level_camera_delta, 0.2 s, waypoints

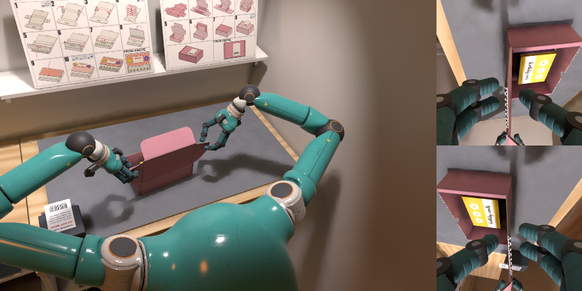R 62 831 872, -54 82 -22, 58 17 -80, 22, tips 0 -20 145, 12 18 147, -12 19 147. L -181 830 713, 41 82 40, -50 -17 85, 21, tips 0 19 145, 12 -19 147, -12 -18 146. Base. Camera 1024, 9 69 72, 99 -13 0

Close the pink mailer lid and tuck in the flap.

R498503501500497499492t500504500i500495500m500495500 L500502502499503500492t500495500i500505500m500504500 B500500500
